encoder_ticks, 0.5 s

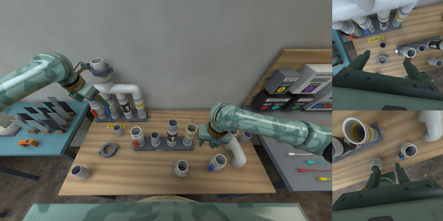R joints 56 47 -75 125 98 -112 120, 336 -180 959, 0 1 -100, -16 -99 -1, 42. L joints 67 60 -62 104 105 -99 45, 494 310 1068, 24 -12 -96, -43 -90 1, 94. Torso joints 424. Base. Head 0 50. Camera 116 -1 1457, 64 0 -77, 0 -100 0
2683,2587,1190,3472,3166,773,3408,42,2808,2730,1345,3235,3247,919,2564,94,424,0,0,2048,2047,2617

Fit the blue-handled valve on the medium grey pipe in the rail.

2599,2660,1212,3457,3071,865,3298,79,2808,2730,1345,3235,3247,919,2564,94,424,0,0,2048,2047,2617
